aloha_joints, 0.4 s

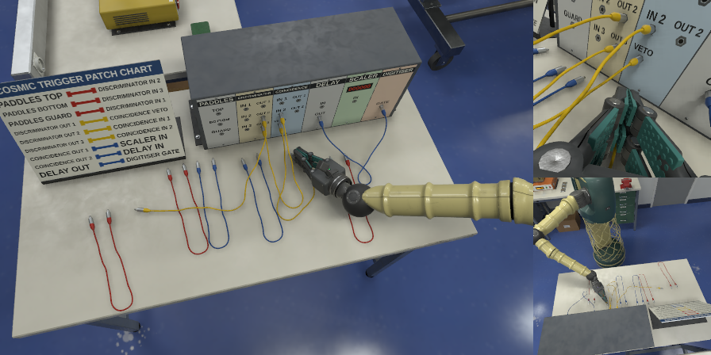R joints 103 63 45 98 -14 34 122, 901 -510 50, 94 -6 -34, -6 -100 0, 0. Torso joints 680. Camera 594 -68 989, 31 -31 -90, -67 -74 2
[1.789, 1.105, 0.784, 1.706, -0.252, 0.598, 2.133, 0.00, 0.680]

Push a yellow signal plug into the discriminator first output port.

[1.789, 1.101, 0.784, 1.708, -0.249, 0.601, 2.132, 0.32, 0.680]
